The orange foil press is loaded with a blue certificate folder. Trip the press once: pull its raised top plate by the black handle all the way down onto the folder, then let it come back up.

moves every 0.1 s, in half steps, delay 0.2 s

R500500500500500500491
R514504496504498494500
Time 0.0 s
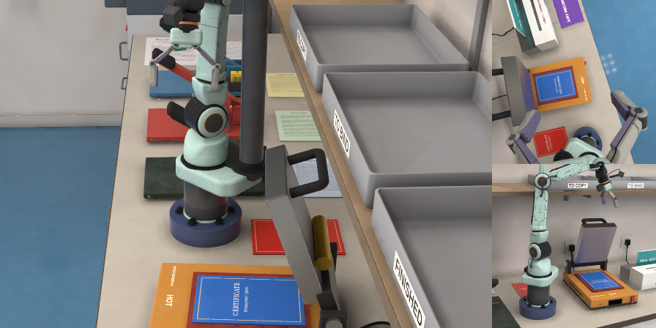C528 R478634571497592461400496497092e489610648

R534512490510498484477
R560522482518494472500
R580530475524494464467
R596536471528492456500
R606538469530492452482e425526417
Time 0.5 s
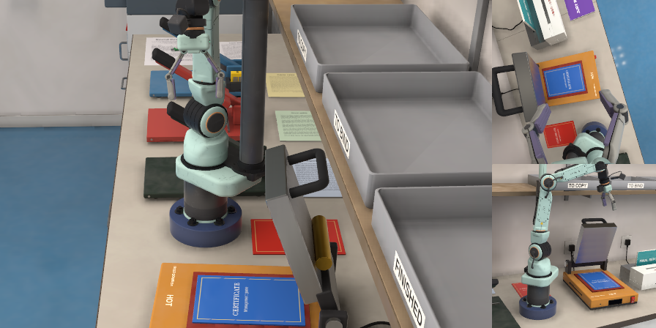C528 R485637569508594468400507495064e483610644

R610538469532490450500
R612538469534490450500
R608538469534490452500
R604536469534490454500
R592532473530492460500
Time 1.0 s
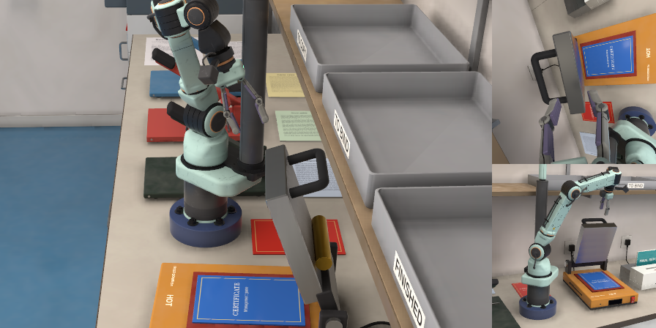C528 R509645563544589492410544495040e468616625

R580528477526492466500
R554520484518496476500
R528510492
hold
hold
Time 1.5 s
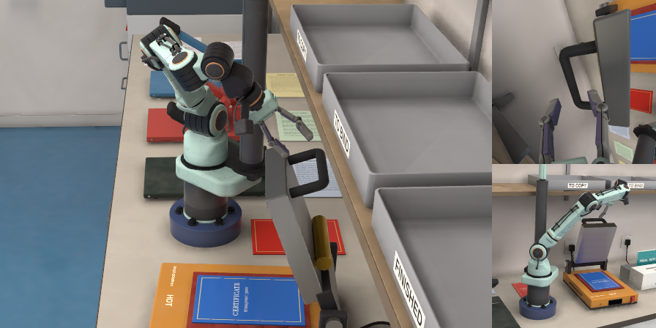C528 R526651557566574513425566501040e465628606

hold
R520520504
R540542508
R556560512
R556564512500500500500
R546556510
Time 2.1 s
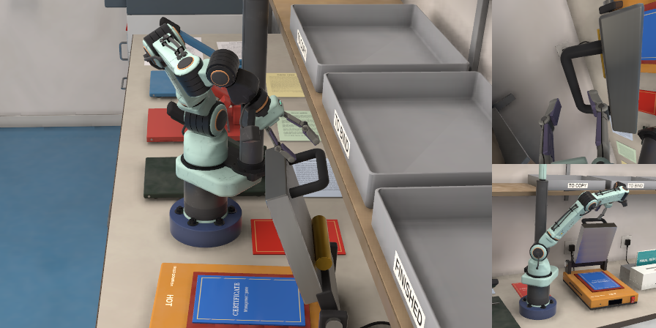C528 R530655558566574513426567501040e467627607

R534544506
R518524504
hold
hold
R500500500500500500460
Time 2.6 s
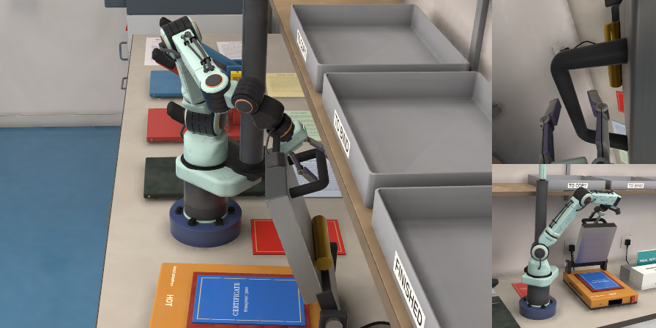C528 R539666560566574513426567501040e474624609

hold
hold
hold
hold
hold
hold
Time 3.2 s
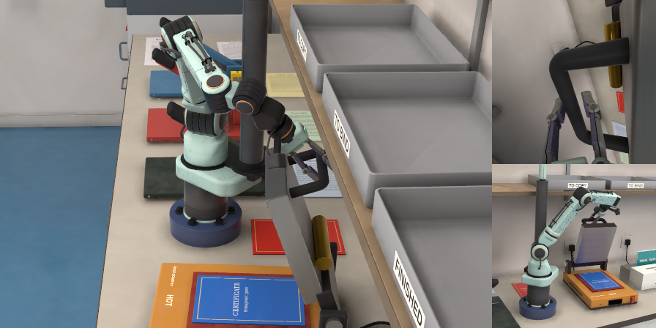C528 R540666560567573513426567501017e474624609

hold
R480504500500500498500
R458508500500500496500
R428516501500500492500
R408526501500500492500
R392538501500500490500
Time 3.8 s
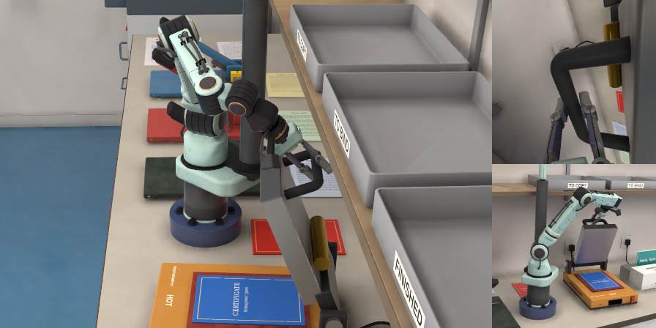C528 R536666560568572513427569501017e473624609

R384552501500500488500
R382566501500500488500
R386576501500500486500
R394586501500500488500
R402594501500500486500
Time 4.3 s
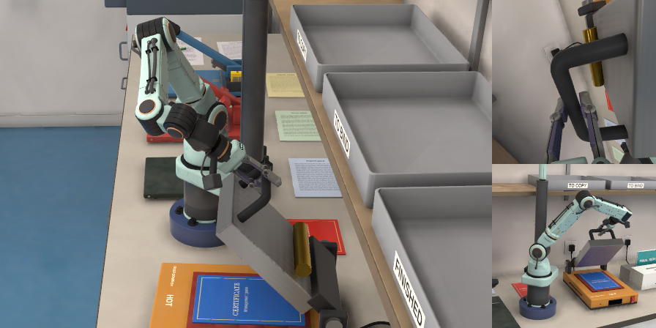C528 R513676560575564513435576501017e462625611

R412602501500500488500
R422606501500500488500
R436604500498500490500
R448598500500500490500
R460586500500500492500
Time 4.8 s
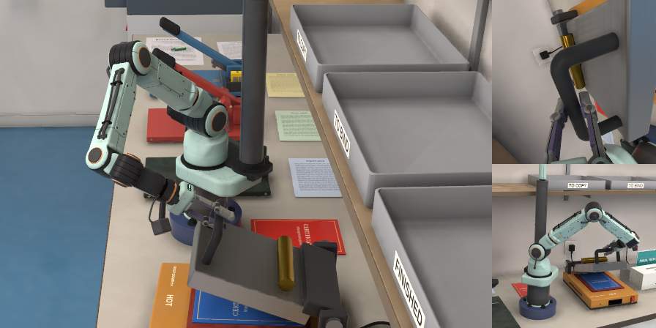C528 R494696561582555513444583501017e450635607

R470574500500500494500
R480560500498500496500
R486548500
R490536500
R492526500500500502500
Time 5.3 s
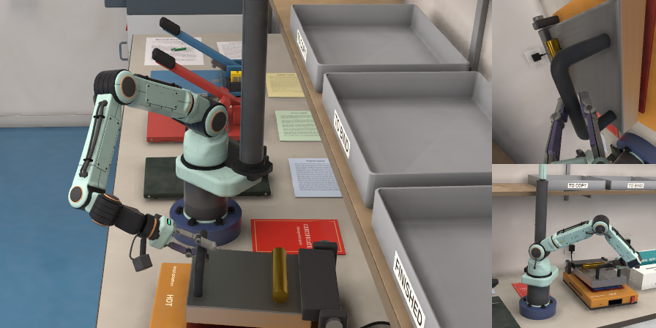C528 R487711561586549513450587501017e443647601

R494518500
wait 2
R500498500e498492508
R506476500500500506500
R516444500500500508500
R528420500500500510500
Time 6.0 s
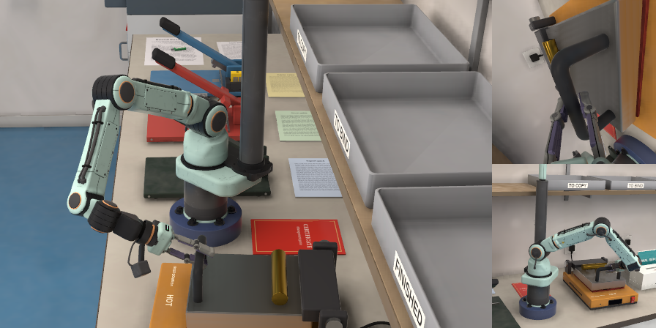C528 R486714561586549513450587501016e442649601

R542404500500500512500
R554396500500500514500
R568394499500500514500
R578398499500498514500
R586406499500498514500
